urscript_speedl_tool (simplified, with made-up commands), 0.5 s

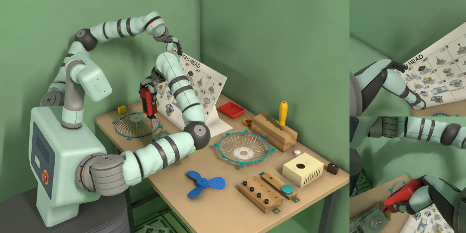R -135 766 1331, -1 100 -1, -76 0 65, 35, tips 21 13 105, 19 62 105, 4 60 104. L -40 694 1552, 0 100 0, -61 0 -79, 81, tips 13 10 103, 18 -89 104, 3 -90 105. Base. Camera 1006, -3 54 84, 100 5 0

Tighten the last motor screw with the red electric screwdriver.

right: speedl(in_tool([-0.001, 0.000, -0.015, 0.01, 0.01, -0.23]), a=5)
right: rq_move(190)
right: set_thumb([-0.010, 0.000, 0.000])
right: set_index([0.000, 0.000, 0.000])
right: set_middle([0.000, 0.000, 0.000])
left: speedl(in_tool([0.000, 0.000, 0.000, 0.00, 0.00, 0.00]), a=5)
left: rq_move(0)
left: set_thumb([0.000, 0.000, 0.000])
left: set_index([0.000, 0.000, 0.000])
left: set_middle([0.000, 0.000, 0.000])
set_base([0.000, 0.000, 0.000])
